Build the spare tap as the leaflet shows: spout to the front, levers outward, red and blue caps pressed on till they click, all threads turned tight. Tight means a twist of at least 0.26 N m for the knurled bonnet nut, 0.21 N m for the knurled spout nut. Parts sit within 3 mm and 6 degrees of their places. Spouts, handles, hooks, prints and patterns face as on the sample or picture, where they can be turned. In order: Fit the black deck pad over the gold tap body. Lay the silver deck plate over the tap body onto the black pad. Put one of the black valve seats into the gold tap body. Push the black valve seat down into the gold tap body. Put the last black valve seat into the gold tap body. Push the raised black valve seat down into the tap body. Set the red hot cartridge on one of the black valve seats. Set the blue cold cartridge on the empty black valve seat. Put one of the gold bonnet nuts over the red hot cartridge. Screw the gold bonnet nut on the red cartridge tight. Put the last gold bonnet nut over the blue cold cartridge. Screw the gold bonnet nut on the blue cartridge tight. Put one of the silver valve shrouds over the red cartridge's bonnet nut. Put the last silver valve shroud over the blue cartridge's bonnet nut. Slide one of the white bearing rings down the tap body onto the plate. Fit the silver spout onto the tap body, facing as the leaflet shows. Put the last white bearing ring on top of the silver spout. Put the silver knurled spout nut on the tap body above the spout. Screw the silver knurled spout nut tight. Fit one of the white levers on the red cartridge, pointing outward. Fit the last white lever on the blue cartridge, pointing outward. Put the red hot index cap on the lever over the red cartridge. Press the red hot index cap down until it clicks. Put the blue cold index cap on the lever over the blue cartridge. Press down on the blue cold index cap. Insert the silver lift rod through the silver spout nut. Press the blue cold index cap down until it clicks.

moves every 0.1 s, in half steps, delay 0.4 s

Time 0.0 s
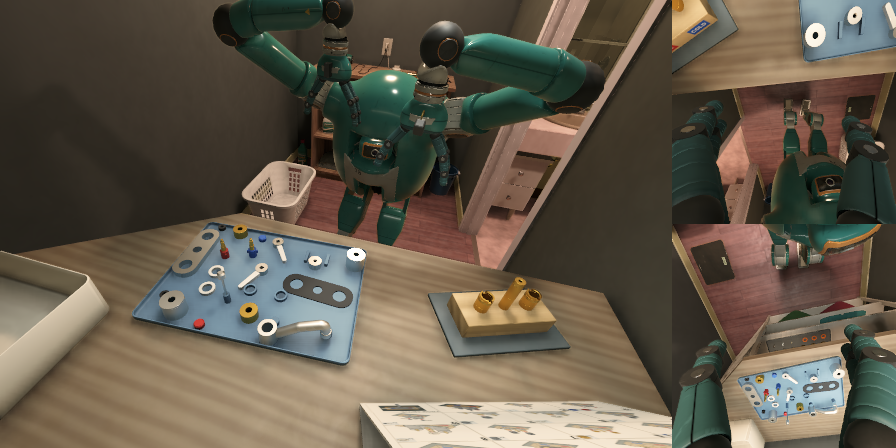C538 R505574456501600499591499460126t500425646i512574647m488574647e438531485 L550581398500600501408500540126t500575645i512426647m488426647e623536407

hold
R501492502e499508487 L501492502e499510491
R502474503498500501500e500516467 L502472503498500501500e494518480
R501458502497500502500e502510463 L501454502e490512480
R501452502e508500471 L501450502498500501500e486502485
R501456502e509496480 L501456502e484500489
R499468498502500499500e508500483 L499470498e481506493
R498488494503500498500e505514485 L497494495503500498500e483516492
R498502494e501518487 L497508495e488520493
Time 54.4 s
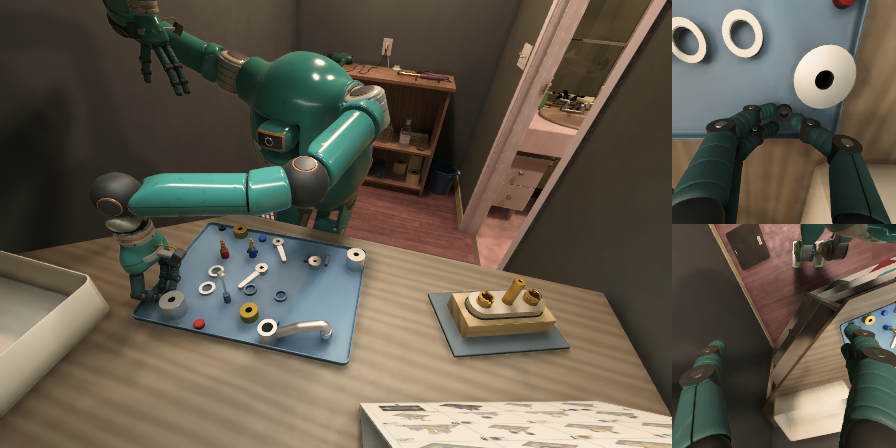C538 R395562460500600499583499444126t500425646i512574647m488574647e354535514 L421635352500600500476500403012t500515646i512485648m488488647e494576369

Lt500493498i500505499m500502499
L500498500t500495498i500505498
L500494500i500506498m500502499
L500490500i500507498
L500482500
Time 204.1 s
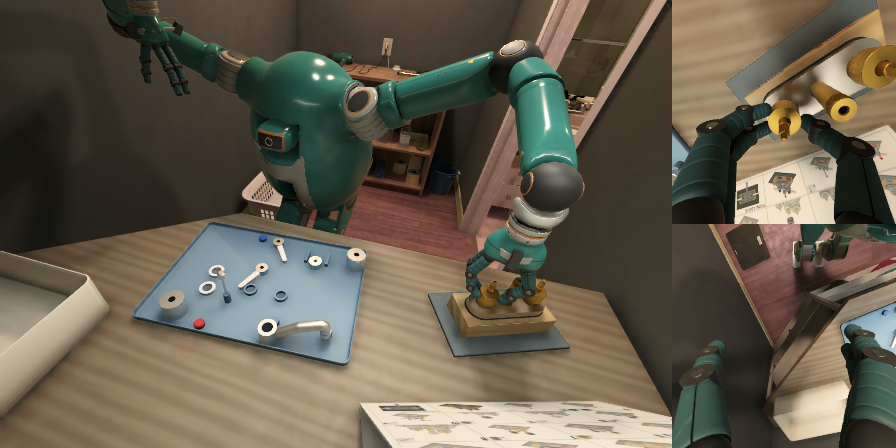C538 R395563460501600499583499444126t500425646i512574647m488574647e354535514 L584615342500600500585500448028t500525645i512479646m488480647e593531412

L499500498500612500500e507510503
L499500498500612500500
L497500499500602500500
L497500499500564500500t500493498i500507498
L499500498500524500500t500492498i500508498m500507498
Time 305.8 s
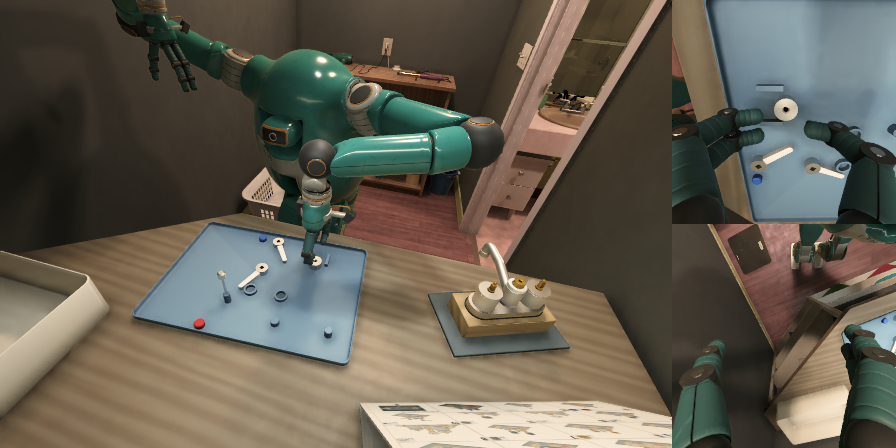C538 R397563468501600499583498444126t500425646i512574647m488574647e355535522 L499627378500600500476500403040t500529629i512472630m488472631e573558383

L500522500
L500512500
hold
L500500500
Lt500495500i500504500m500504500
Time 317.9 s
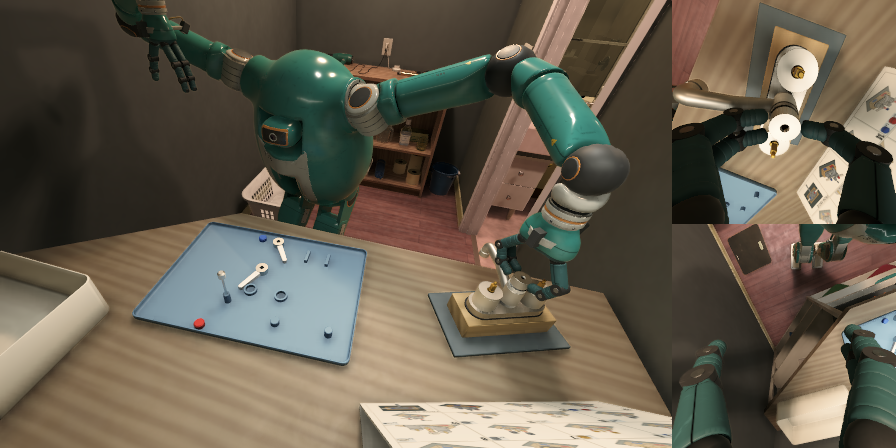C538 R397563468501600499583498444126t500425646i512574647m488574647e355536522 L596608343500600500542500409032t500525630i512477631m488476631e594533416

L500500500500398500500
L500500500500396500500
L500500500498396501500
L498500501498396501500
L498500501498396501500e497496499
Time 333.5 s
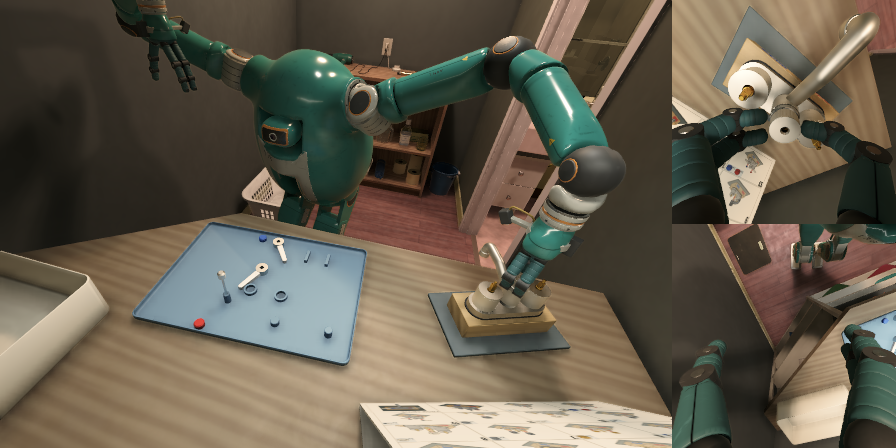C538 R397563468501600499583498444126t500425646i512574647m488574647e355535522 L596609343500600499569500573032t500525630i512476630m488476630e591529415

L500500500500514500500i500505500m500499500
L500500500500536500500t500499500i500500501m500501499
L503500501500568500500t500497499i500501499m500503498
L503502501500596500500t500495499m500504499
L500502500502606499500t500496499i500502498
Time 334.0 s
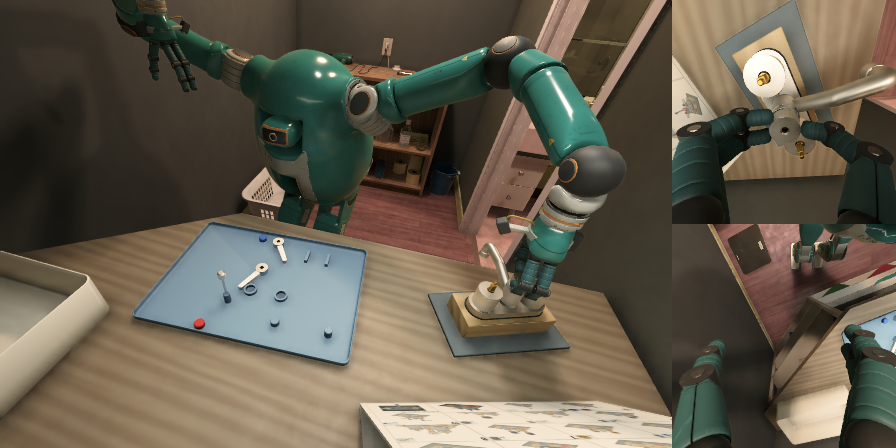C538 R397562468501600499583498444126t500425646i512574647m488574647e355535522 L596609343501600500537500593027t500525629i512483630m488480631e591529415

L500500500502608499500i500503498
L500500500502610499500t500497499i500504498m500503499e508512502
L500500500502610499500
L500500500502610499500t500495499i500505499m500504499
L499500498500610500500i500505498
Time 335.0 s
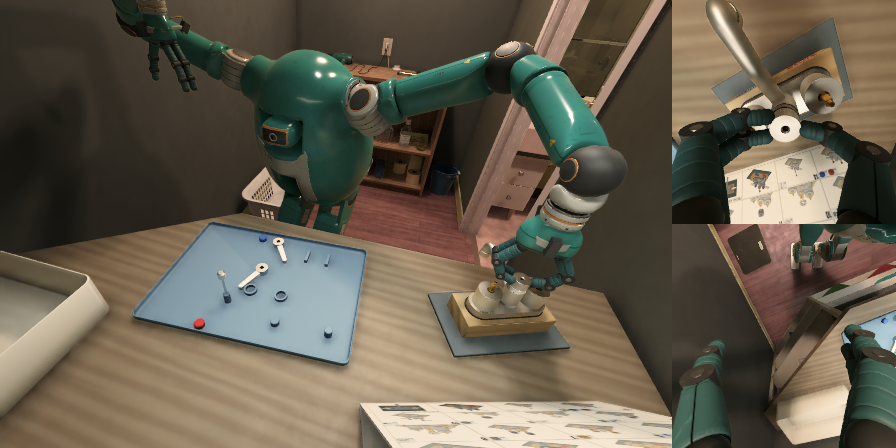C538 R397562468501600499583498444126t500425646i512574647m488574647e355536522 L596609343500600500587500451024t500523630i512483631m488482631e593532416

hold
Li500507497
hold
L496502498500508500500
L496502498500546500500
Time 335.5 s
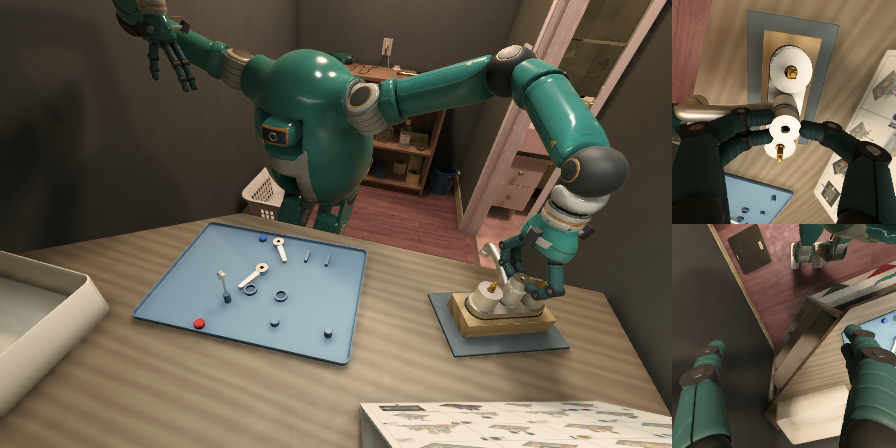C538 R397562468501600499583498444126t500425646i512574647m488574647e356535522 L597609343499600500516500401024t500523629i512483631m488482631e595534416

L496502498500578500500
L496502498500560500500
L496502498500524500500
hold
hold
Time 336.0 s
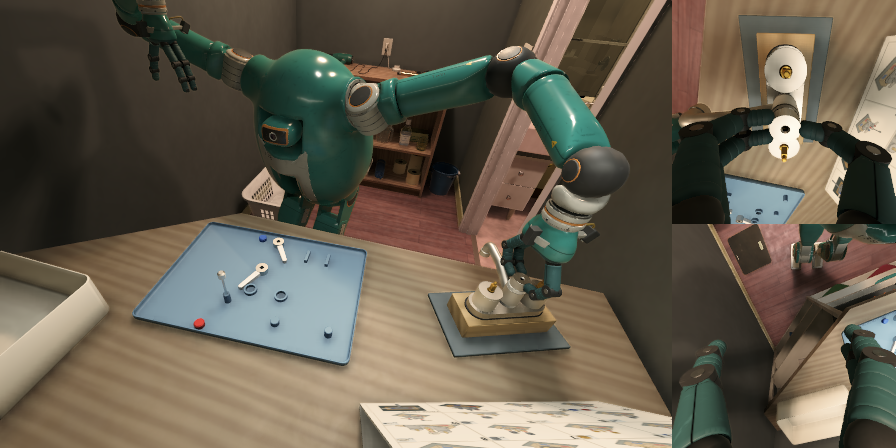C538 R397563468501600499583498444126t500425646i512574647m488574647e355535522 L597609343499600500500500400024t500523629i512483631m488482631e595534416

Lt500492496i500509496m500507497
L497502499500502500500t500486493i500513494m500511495
L497504499500504500500t500481489i500518491m500516492
L496506498500506500500i500518490
L496508498500506500500t500480489i500519490m500517492
L496510498498510501500
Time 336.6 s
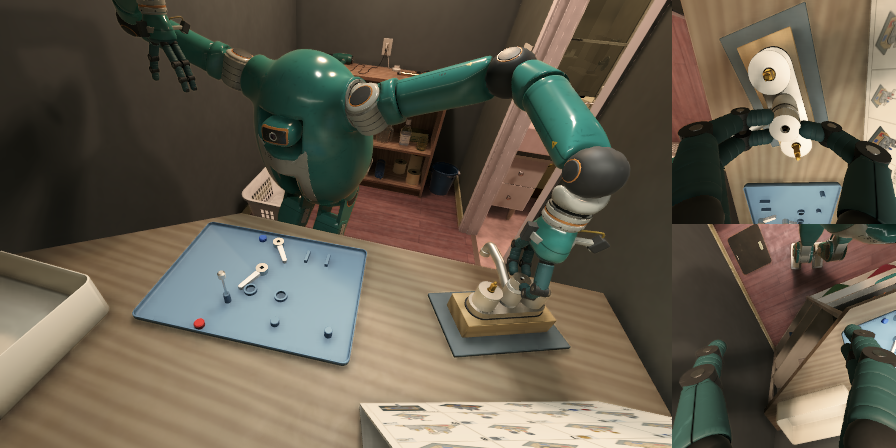C538 R397562468501600499583498444126t500425646i512574647m488574647e355535522 L597609343499600501474500403024t500523629i512482631m488482631e595534416

L497510499498526501500
L497510499500542500500
L496510498500550500500
L496510498500552500500
L497510499500552500500
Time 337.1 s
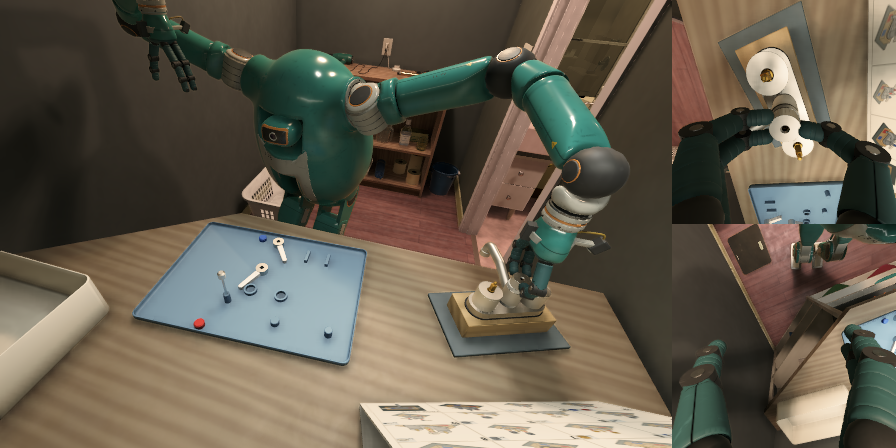C538 R397563468501600499583498444126t500425646i512574647m488574647e355535522 L597609343500600500468500405023t500522629i512482631m488482630e595534416

L497510499500552500500
L497510499500552500500e504510500
L496510498500548500500
L496510498500532500500
hold
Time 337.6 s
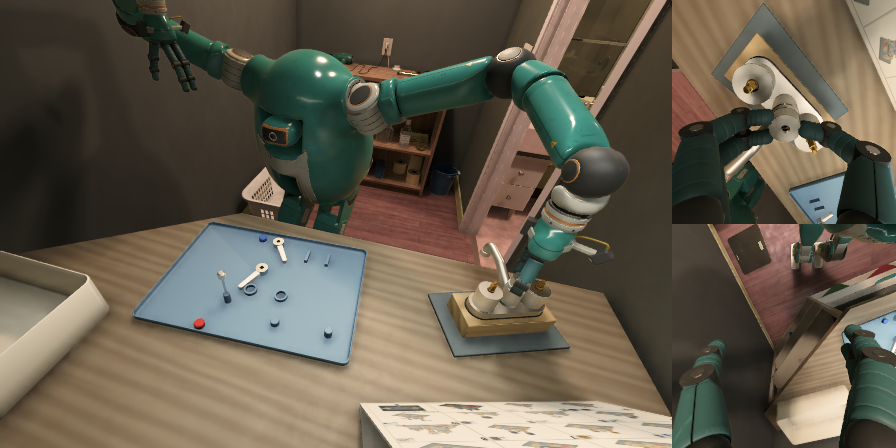C538 R397563468501600499583498444126t500425646i512574647m488574647e355535522 L597609343500600500432500427023t500522629i512482631m488482630e595534416

hold
L496506498
L496502498t500485492i500515493m500512494
L496500498t500495498i500506498m500505498
Lt500501500i500499500m500499500
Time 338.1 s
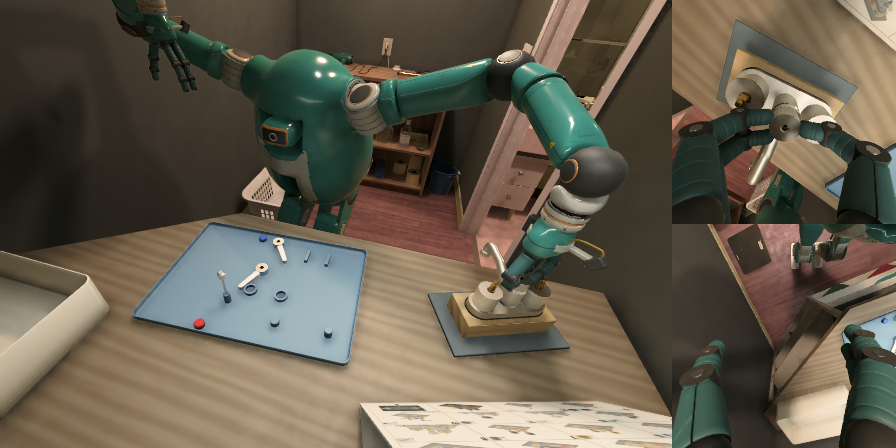C538 R397562468501600499583498444126t500425646i512574647m488574647e355536522 L597609343501600500413501451023t500522629i512482631m488483630e595535416

Lt500502500i500498500m500498500
Lt500504500i500497500m500497500
Lt500505500i500497499m500496499
L500502500t500503500i500494499m500493499
Lt500501500m500493500
Li500497500m500496500
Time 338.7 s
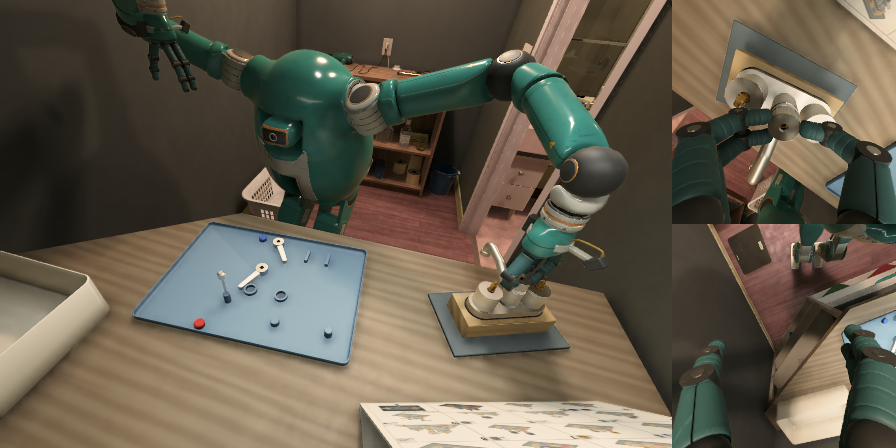C538 R397562468501600499583498444126t500425646i512574647m488574647e355536522 L596609343500600500412500452026t500524629i512480632m488481631e595535416

Lt500499500m500499500
Li500501500m500501500
hold
hold
L500478500
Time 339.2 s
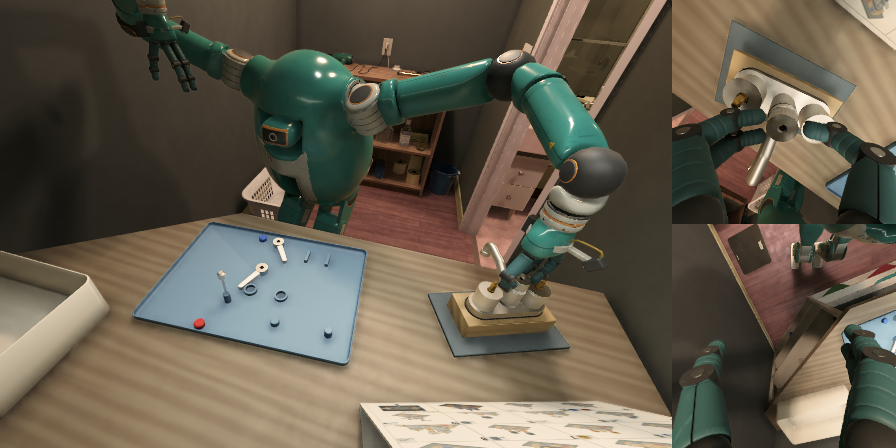C538 R397562468501600499583498444126t500425646i512574647m488574647e355536522 L596609343500600500412500453036t500527629i512474631m488474630e595535416

L498452501t500501500i500499500m500499500
L495428503
L483422506
L449454521500502500500
L416494535
L400516540501502502500e507494522
L398524541501504502500e506500513
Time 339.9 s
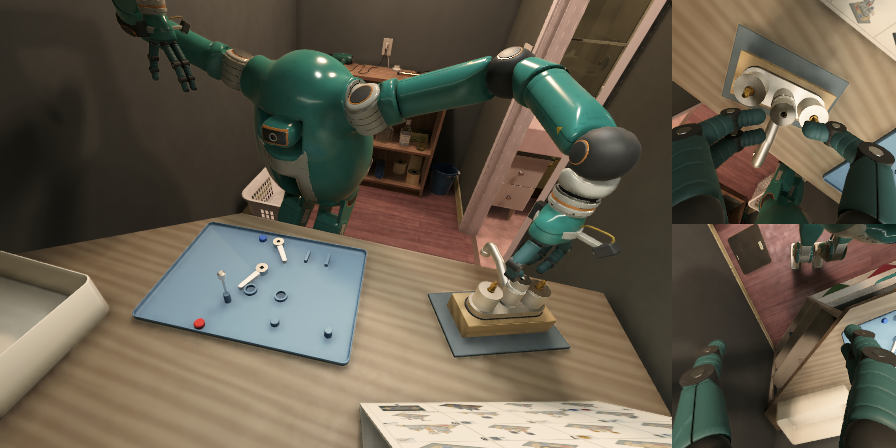C538 R397562468501600499583498444126t500425646i512574647m488574647e355536522 L596599343500600500412500453036t500527629i512474631m488474630e596534418

L398528541
L398528541501502502500
L398526541501502502500
L398526541501504502500
L398526541
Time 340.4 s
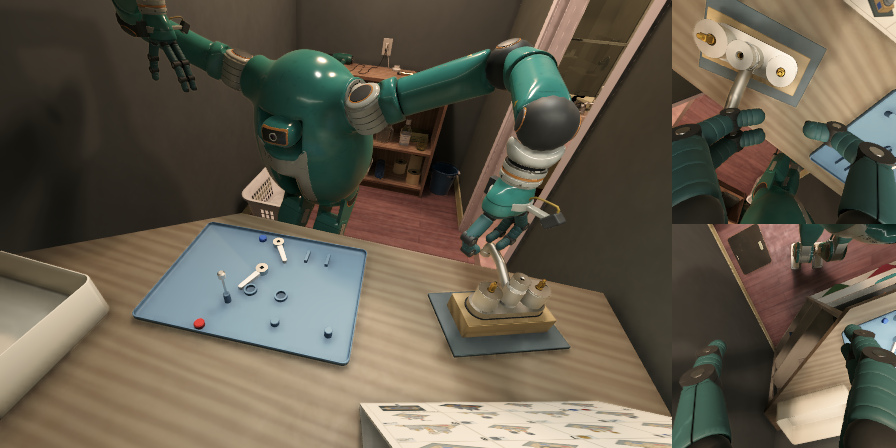C538 R397562468501600499583498444126t500425646i512574647m488574647e355535522 L575596352500600500411500455037t500528629i512474631m488474630e597531423

L398526541501502502500
L398528541500502500500
L400528540500502500500
L398526541499504503500
L398526541
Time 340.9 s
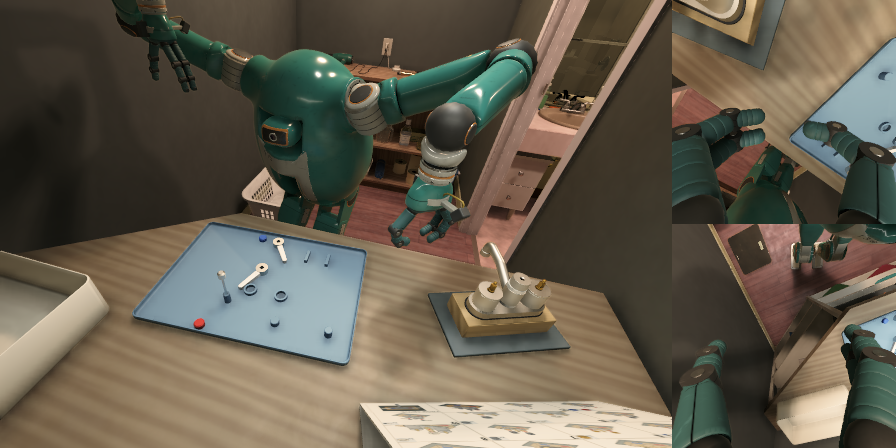C538 R397563468501600499583498444126t500425646i512574647m488574647e355535522 L547604364500600500410500457037t500528629i512474631m488474630e595532419

L398526541501502502500
L398526541e438560411
L398526541501502502500e422556415
L398526541
L399526543500502500500
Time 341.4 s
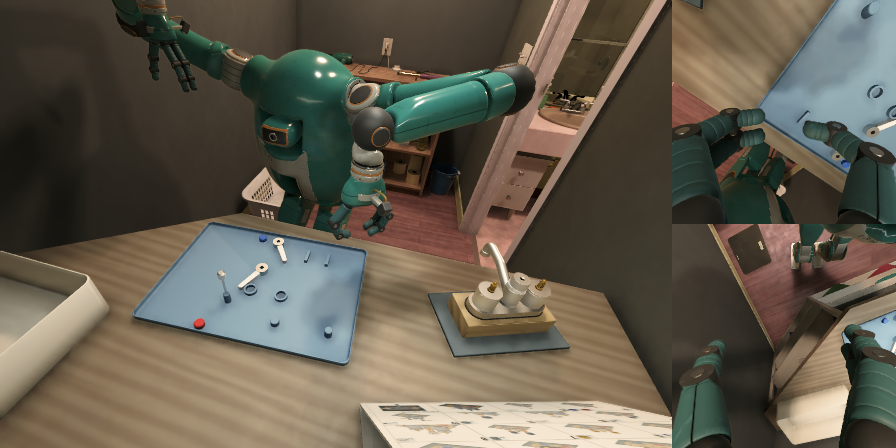C538 R397562468501600499583498444126t500425646i512574647m488574647e355535522 L519611375500600500409500460037t500528629i512474631m488474630e588541402

L401526542500502500500
L411526538501502502500
L425526531501502502500
L451528520
L474530512500502500500e467516493
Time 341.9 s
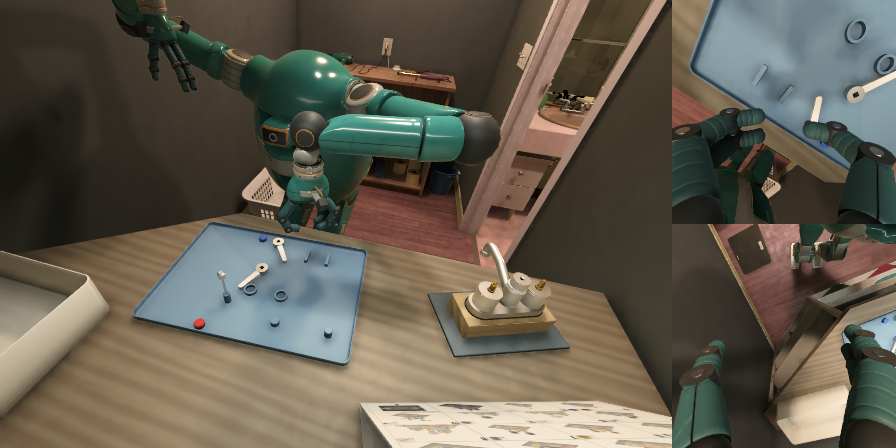C538 R397562468501600499583498444126t500425646i512574647m488574647e355536522 L492618387500600500408500461037t500528629i512474631m488474630e566557379

L491520504
L498508501
hold
hold
hold
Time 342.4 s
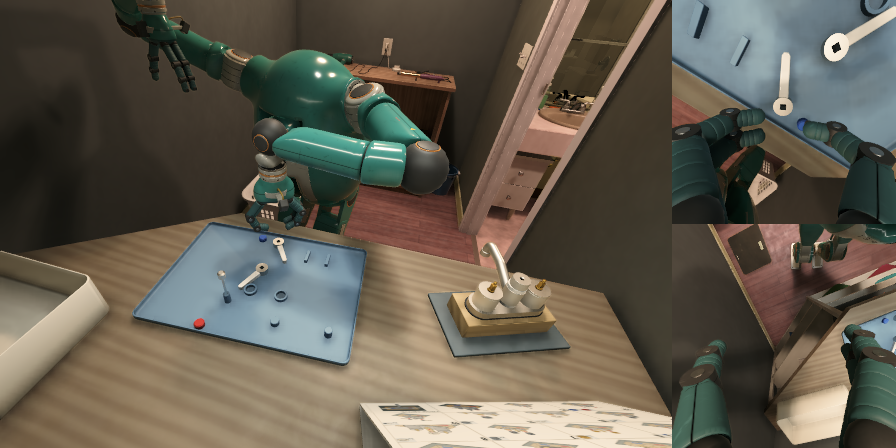C538 R397562468501600499583498444126t500425646i512574647m488574647e355536522 L475625394501600500407501463037t500528629i512474631m488474630e546567371

L503514501
L506528501
L507538500
L504538500498502501500
L502532499
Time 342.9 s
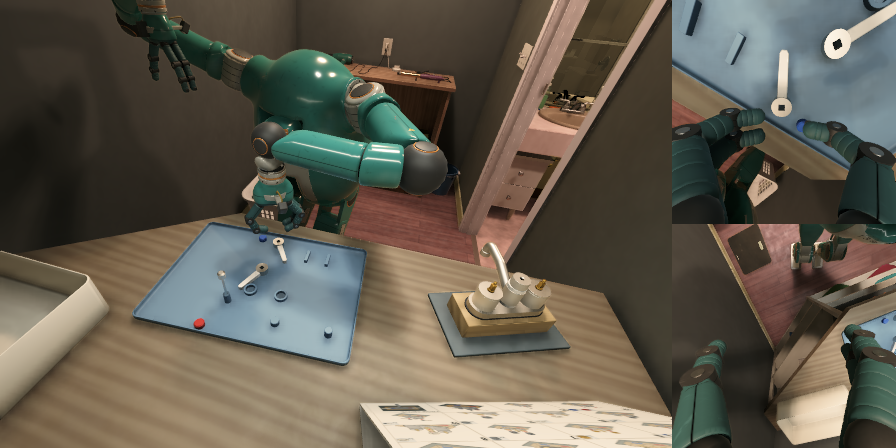C538 R397563468501600499583498444126t500425646i512574647m488574647e355535522 L475627394500600500407500463037t500528629i512474631m488474630e546567371

L500522500
L500512500
hold
hold
Lt500495500i500504500m500504500
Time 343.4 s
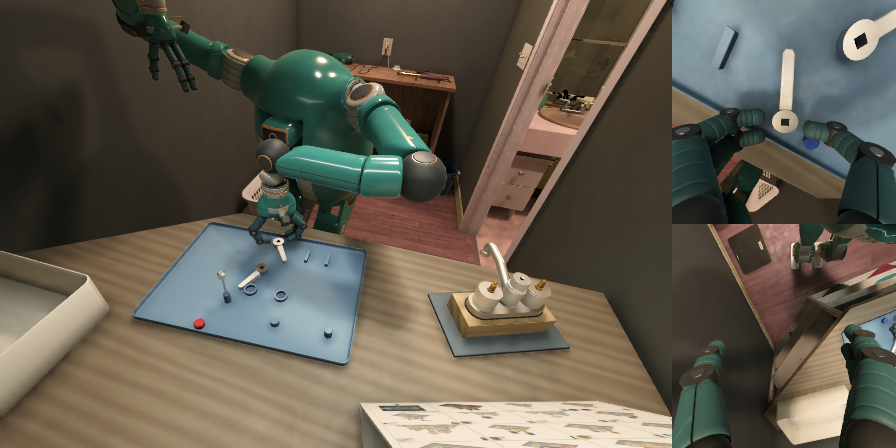C538 R397563468501600499583498444126t500425646i512574647m488574647e355535522 L476636394500600500407500464037t500528629i512474631m488474630e547572372

Li500505500m500505500
Lt500495500i500505500
Li500505500m500505500
Lt500498500i500505500m500505500
Lt500498500i500505500m500505500
Lt500497500i500505500m500505500
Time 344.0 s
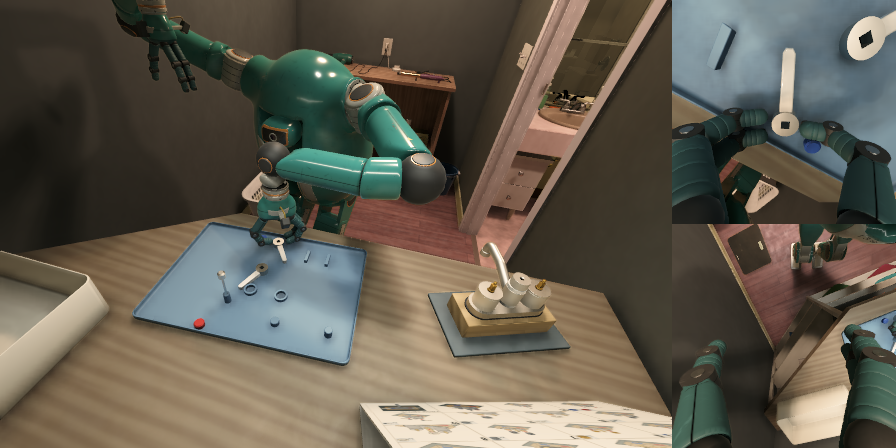C538 R397563468501600499583498444126t500425646i512574647m488574647e355535522 L476637394500600500407500464029t500523629i512477631m488477630e547572372

Lt500497500i500505500m500505500
Lt500501500i500500499m500505500
Lt500499499i500502499m500501500
Lt500495497i500504497m500503498
Lt500493496i500505497m500504497
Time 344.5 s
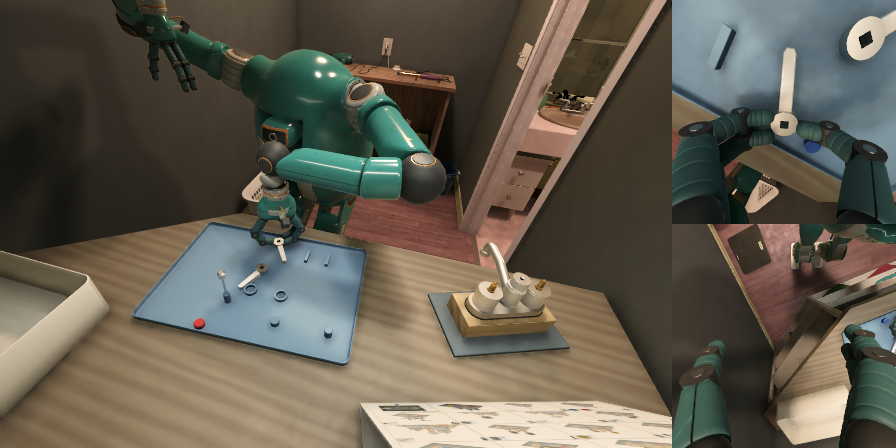C538 R397562468501600499583498444126t500425646i512574647m488574647e355535522 L476637394500600500407500464021t500521630i512483631m488484630e547572372

L500500500t500493497
L500496500t500493497i500507497m500505497
L500490500
L500480500t500492497m500506497
L500474500
L500474500
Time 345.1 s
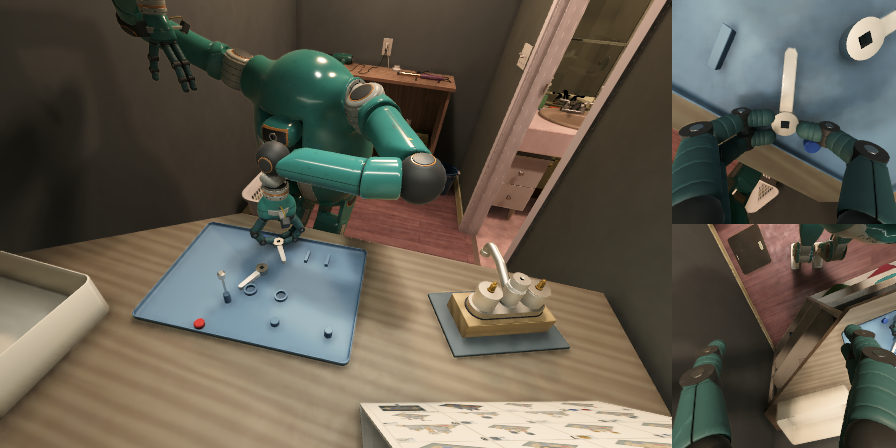C538 R397563468501600499583498444126t500425646i512574647m488574647e355535522 L476637394500600500407500464020t500521629i512483630m488485631e547572372

L500480500i500508497
hold
L500496500
Lt500491496
Lt500491495i500508496m500507497
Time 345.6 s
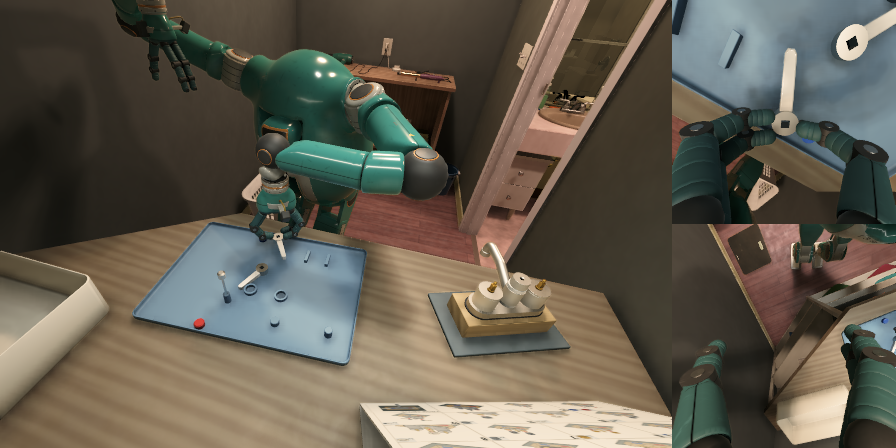C538 R397562468501600499583498444126t500425646i512574647m488574647e355535522 L476632394500600500407500464020t500521630i512483631m488485630e547570372

hold
hold
L502506492498500501500t500490495
L506514484495500503500i500509496m500507496
L509520480492500503500
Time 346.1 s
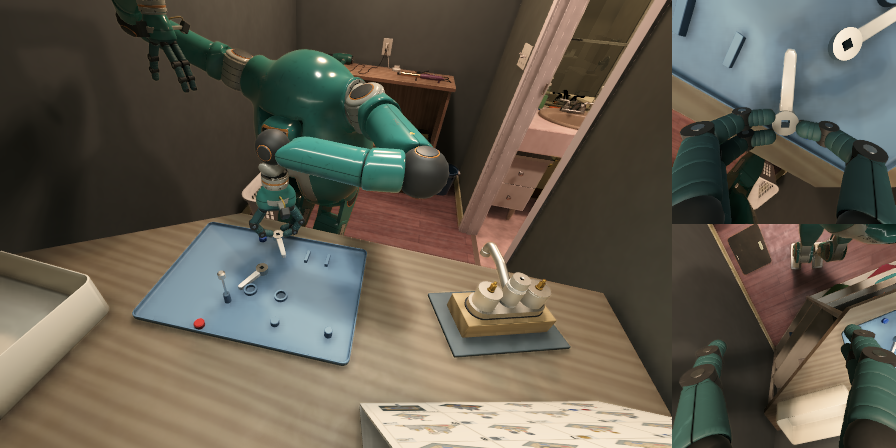C538 R397563468501600499583498444126t500425646i512574647m488574647e355535522 L476630394500600500407500464019t500521630i512484631m488485631e547569372

L509524480489500502500
L506522487492500503500
L503518493495500503500t500492496i500507497m500505497
L502510499t500497499i500502499m500502499
Lt500501500i500499500m500499500
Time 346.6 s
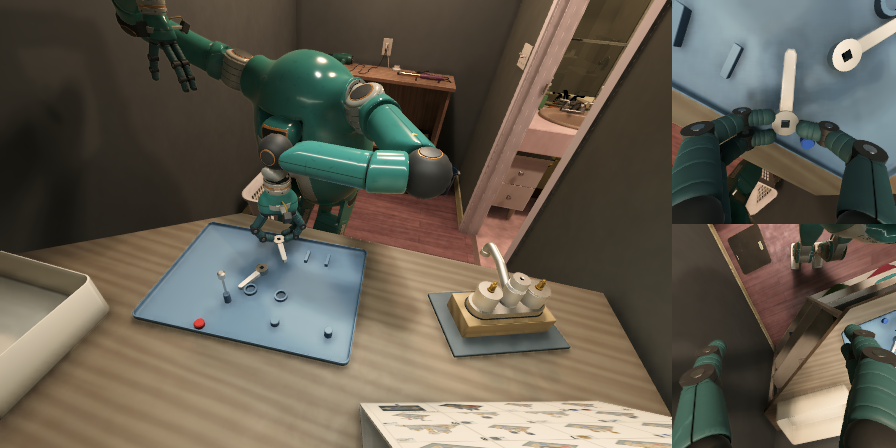C538 R397562468501600499583498444126t500425646i512574647m488574647e355535522 L477633391499600497407497464019t500521630i512484631m488485631e550570372

L500502500t500502500i500498500m500498500
Lt500504500i500496500m500496500
Lt500505500i500495500m500495500
Li500494500m500493500
Lt500502500
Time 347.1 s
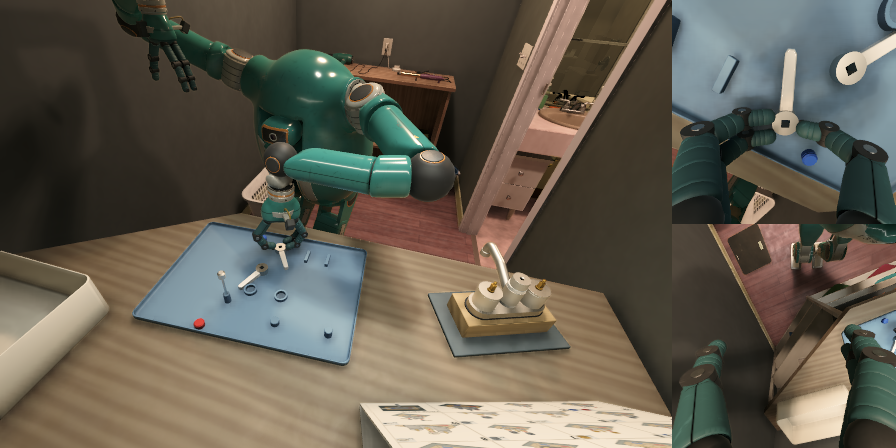C538 R397562468501600499583498444126t500425646i512574647m488574647e355535522 L478636389497600492407494464020t500521630i512483631m488485631e551571373

hold
Lt500499500
Li500500499
L499504498509500496500
L500508496516500495500t500495500i500505500m500504500
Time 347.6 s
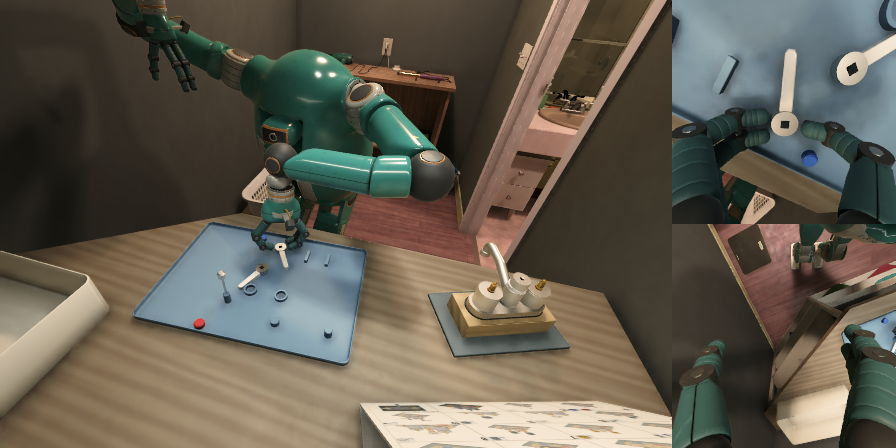C538 R397563468501600499583498444126t500425646i512574647m488574647e355535522 L478637389497600492407494464032t500526630i512477631m488478631e551571373

L500508496511500495500t500495500i500505500m500505500
Li500505500m500505500
Lt500497500i500505500m500505500
Lt500502500i500505500m500505500
Lt500501499i500501499m500501499
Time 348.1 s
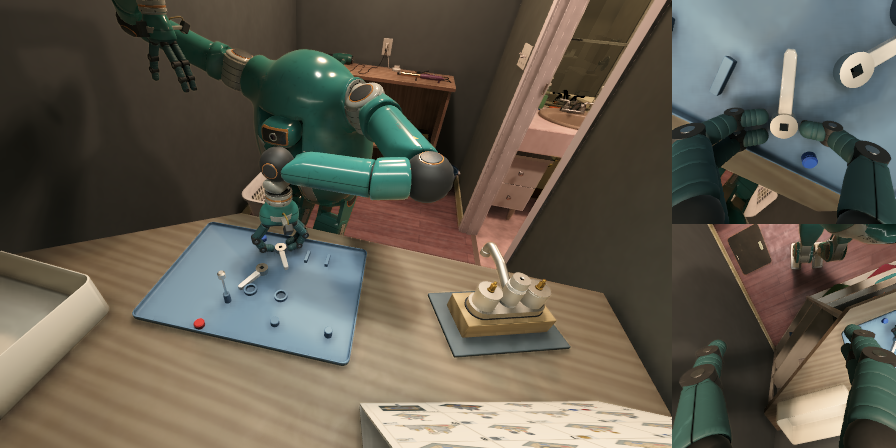C538 R397563468501600499583498444126t500425646i512574647m488574647e355535522 L478638389499600499407499464028t500523630i512478631m488478631e551572373

L500500500t500496497i500503498m500503498
Lt500492495i500504497m500504497
Lt500491495i500505497m500505497
L500494500t500491496i500507497m500507497
L500488500t500492497
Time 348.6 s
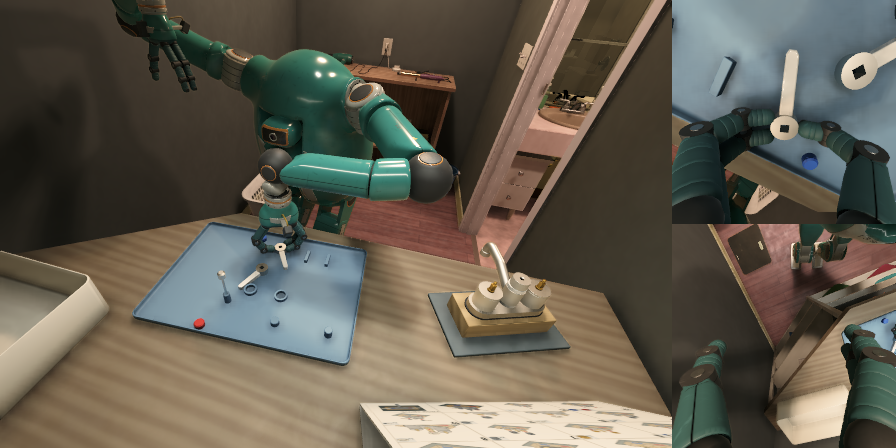C538 R397563468501600499583498444126t500425646i512574647m488574647e355535522 L478638389500600500407500464023t500522630i512483631m488483631e551572373

L500480500i500508497m500508497
L500476500
L500476500
L500480500
L500488500
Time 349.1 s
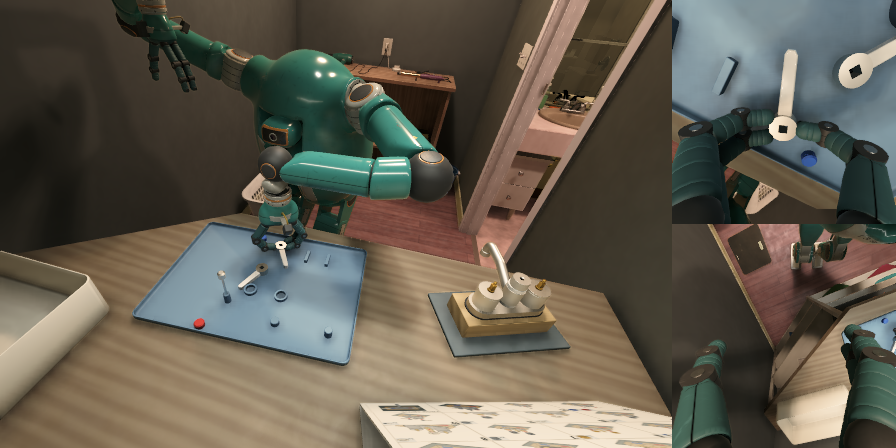C538 R397563468501600499583498444126t500425646i512574647m488574647e355535522 L478636389500600500407500464020t500520628i512483631m488482630e551572373

hold
hold
hold
hold
L509482499500494500500
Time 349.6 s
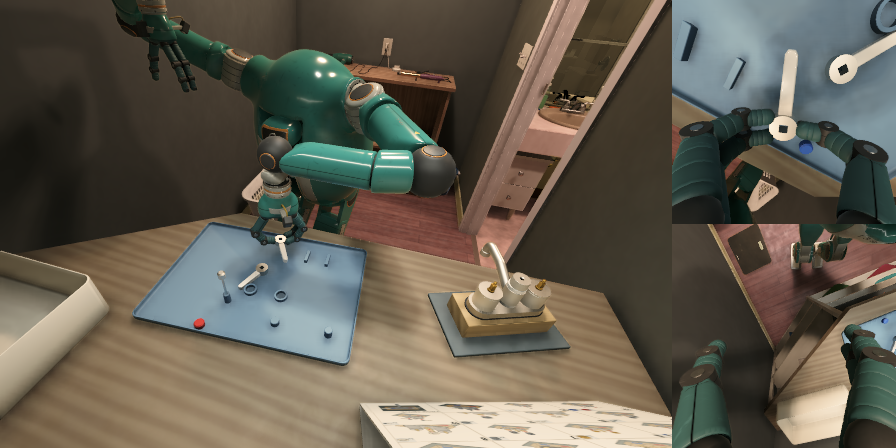C538 R397563468501600499583498444126t500425646i512574647m488574647e355535522 L478631389500600500407500464020t500520628i512483631m488483631e551569373

L520462494500488500500e523468507
L545458485500482500500e554456518
L570464476500478500500
L589468472503474501500
L597468469503474501500
L598468468502474499500t500493498i500508496m500508496
L597466466502472499500
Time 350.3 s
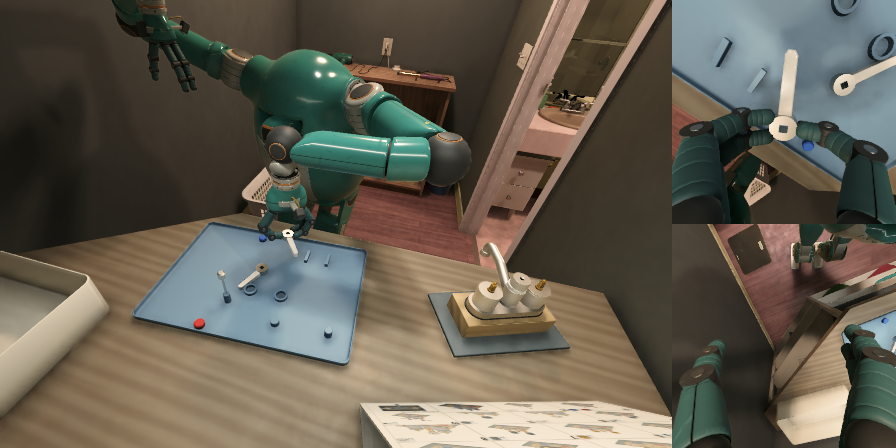C538 R397563468501600499583498444126t500425646i512574647m488574647e355535522 L485624387500600500411500455020t500520629i512483631m488483631e557563374

L599466465502472499500
L600466467502472499500
L600468467501472497500
L600468467501472497500
L598468468502472499500e528464570
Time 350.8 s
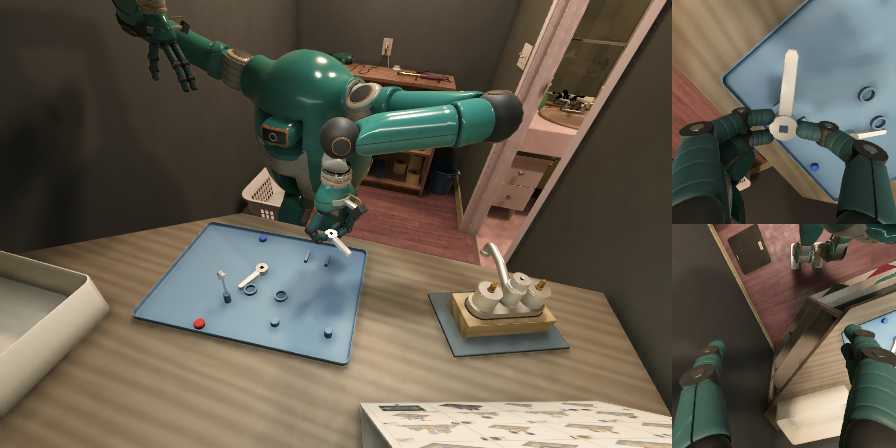C538 R397563468501600499583498444126t500425646i512574647m488574647e355536522 L511615378499600501426500433020t500520629i512483631m488483631e582548392

L598468468502472499500e523474561
L599466465499472498500
L600468467501474497500
L598468468502474499500
L598468468502472499500
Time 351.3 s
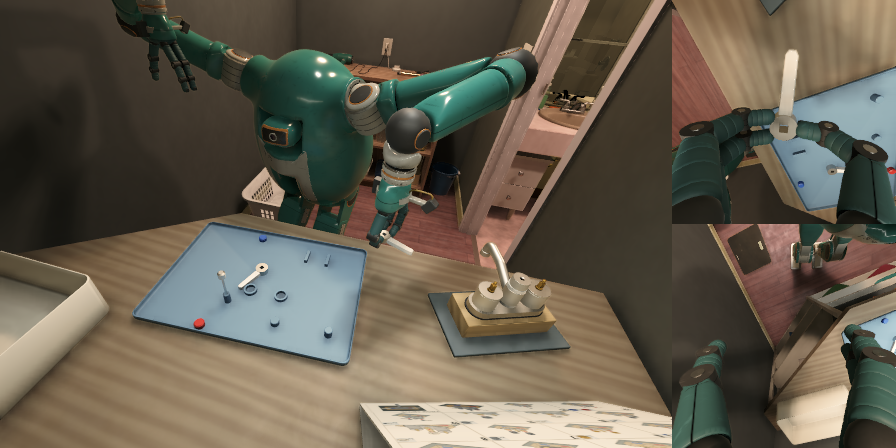C538 R397562468501600499583498444126t500425646i512574647m488574647e355535522 L538607369499600503446502416020t500520629i512483631m488483631e593534414

L598466468501472497500
L597468466501472497500e503502505
L598468468501472497500
L598468468502472499500
L598466468501472497500
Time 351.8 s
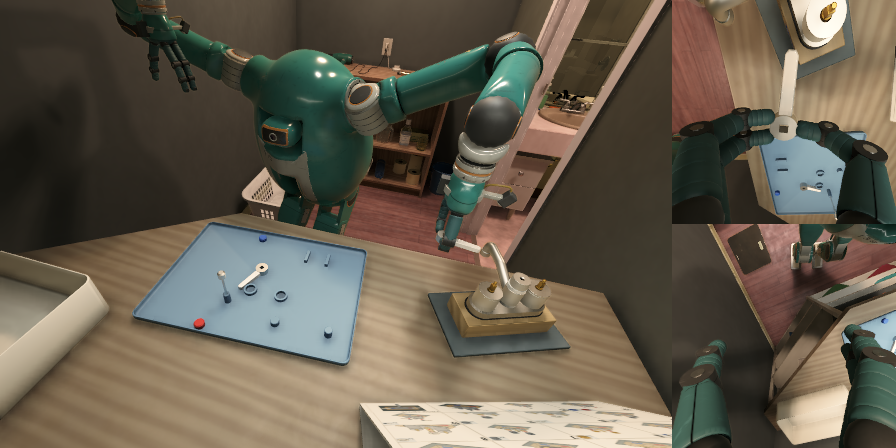C538 R397563468501600499583498444126t500425646i512574647m488574647e355535522 L565598360499600504469503405020t500520629i512483631m488483631e596529425

L597468466501472497500i500508495
L597472466501472497500
L594482468501474497500
L567526478501478497500
L535570487501484497500
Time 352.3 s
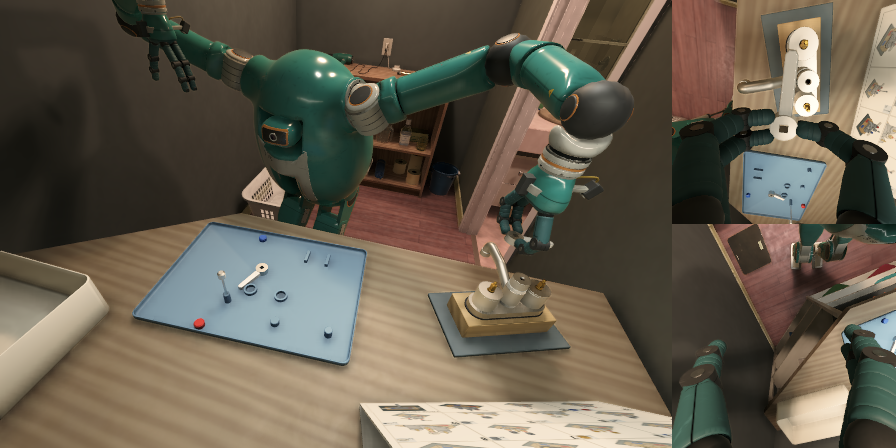C538 R397562468501600499583498444126t500425646i512574647m488574647e355535522 L592589350499600504495504400020t500520629i512483631m488483631e596529424

L513582494501492497500
L503572498502498499500
L500552500
L500534500
L500516500
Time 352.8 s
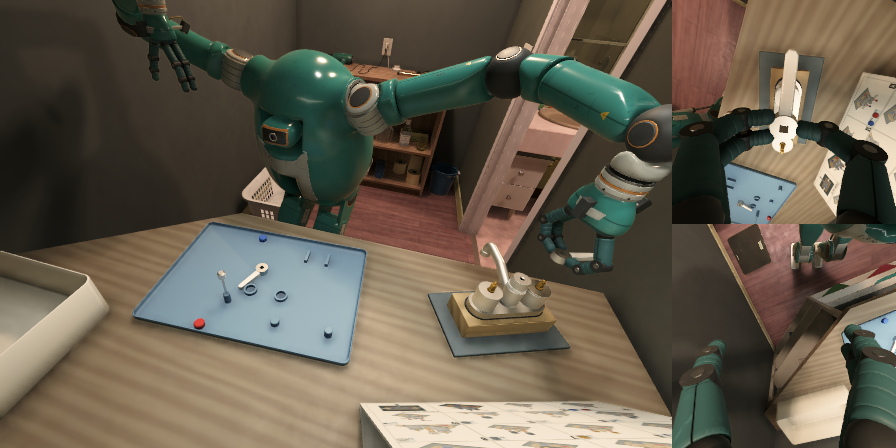C538 R397563468501600499583498444126t500425646i512574647m488574647e355535522 L609596344499600506515506401020t500520629i512483631m488483631e594534415

hold
hold
hold
L500500500
hold
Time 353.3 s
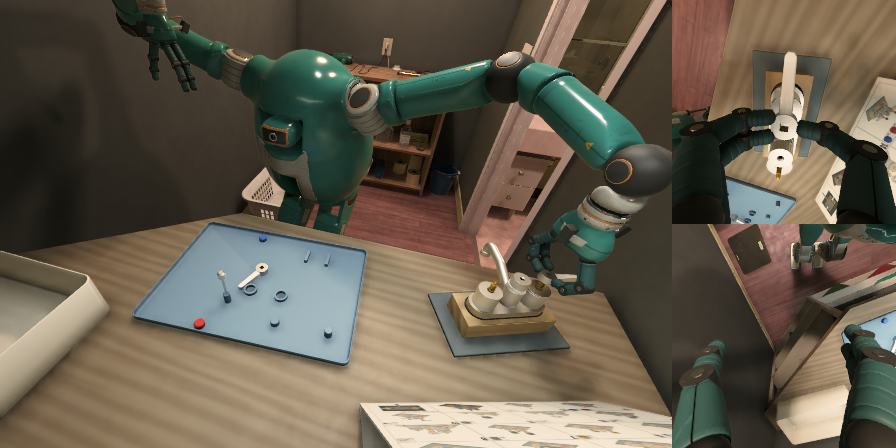C538 R397562468501600499583498444126t500425646i512574647m488574647e355535522 L609606344499600506516506401020t500521630i512484630m488483630e594536413

hold
L498500501508502495500
L497500499517502489500
L496500498513502491500
hold
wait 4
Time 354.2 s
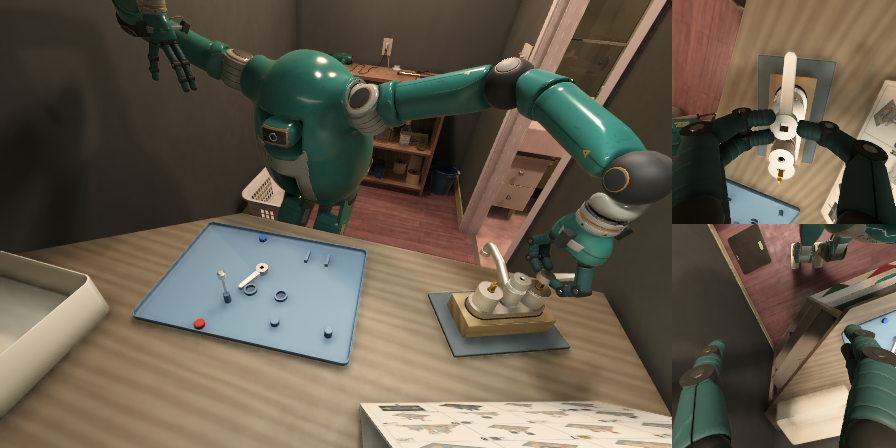C538 R397563468501600499583498444126t500425646i512574647m488574647e355535522 L609606344504599514515513402020t500521630i512484630m488483630e592538409

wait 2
L500502500
L500504500
L499506498
L500506500
L500506500
L500506500
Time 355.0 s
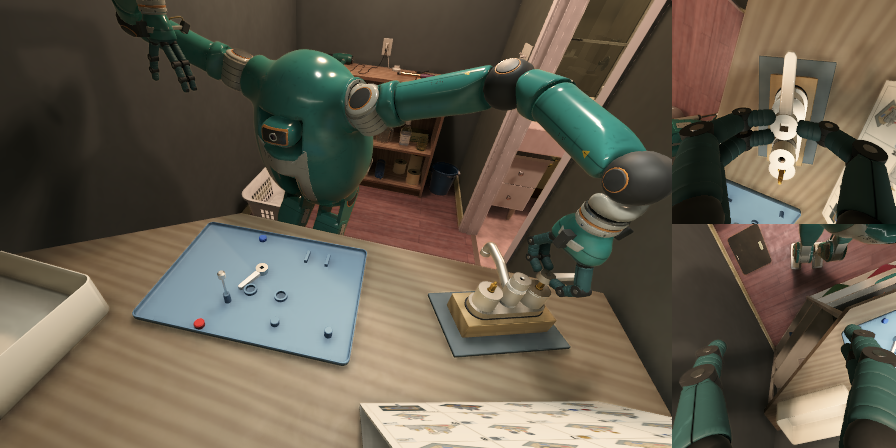C538 R397563468501600499583498444126t500425646i512574647m488574647e355535522 L609606344505599514515513402020t500521630i512484630m488483630e592538409

hold
hold
L497500499
L497496499
L497494499
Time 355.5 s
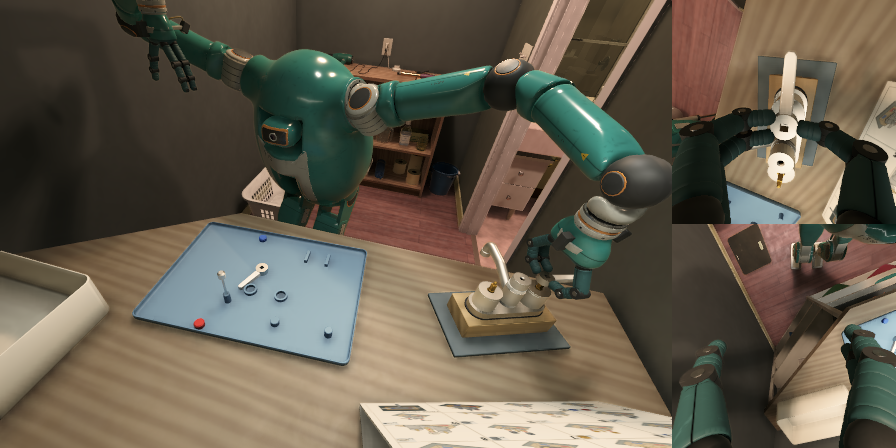C538 R397563468501600499583498444126t500425646i512574647m488574647e355535522 L609607344505599514515513402020t500521630i512484630m488483630e592538409

L498490501t500491496i500506497
hold
hold
hold
hold
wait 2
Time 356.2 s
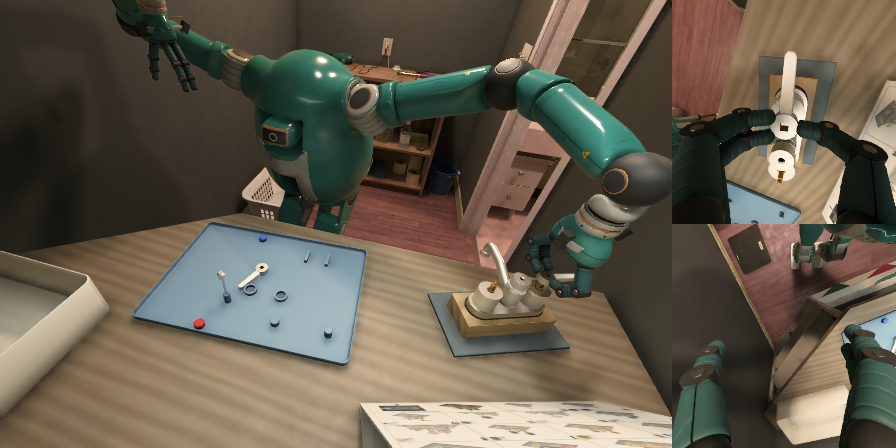C538 R397562468501600499583498444126t500425646i512574647m488574647e355535522 L609606344505599514515514402020t500521630i512484630m488483630e592538409

hold
L500502500
L500504500500502500500
L500504500
L500506500
hold
L500506500
hold
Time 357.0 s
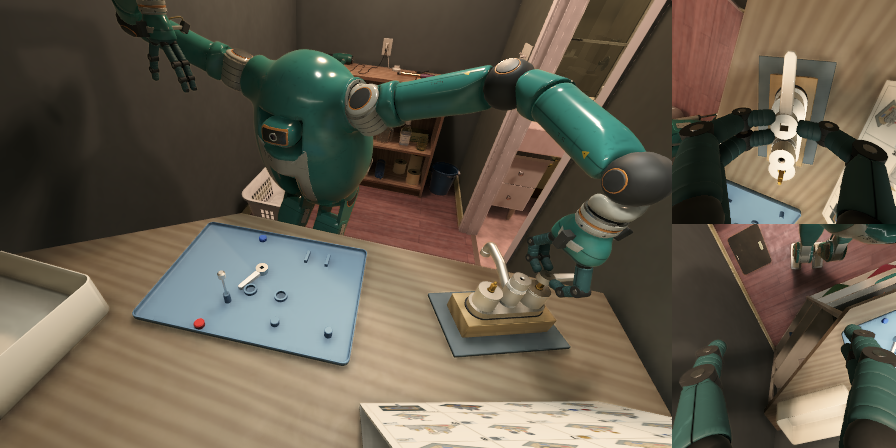C538 R397563468501600499583498444126t500425646i512574647m488574647e355535522 L609606344505599514514513402020t500521630i512484630m488483630e592538409

hold
L498508501t500489494i500508496m500509495
L498512501t500483490i500513494m500514492
L497514499t500481488i500514493m500515491
L497514499t500480488i500515493m500517491
